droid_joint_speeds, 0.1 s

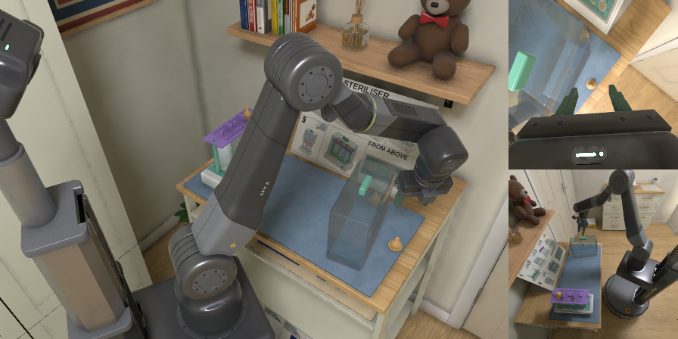R joints 1 37 78 20 60 -80, 598 -4 941, 10 29 -95, 94 -34 0, 58. Torso joints 424. Base. Camera -7 -545 1698, 26 71 -65, 92 -38 -6

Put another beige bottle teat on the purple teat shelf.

[0.16, 0.35, 0.13, 0.28, -0.30, -0.68, 0.47, 0.000, 0.000, 0.000, 0.00]
